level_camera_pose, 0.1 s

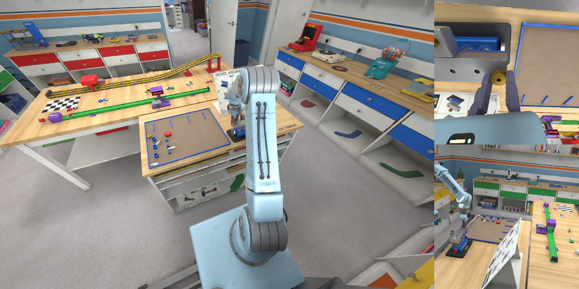R 97 552 683, 0 100 0, -79 0 -61, 24. Base. Camera 695, 0 75 66, 100 0 0
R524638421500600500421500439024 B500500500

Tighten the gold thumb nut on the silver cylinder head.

R524639422500600500402500479015
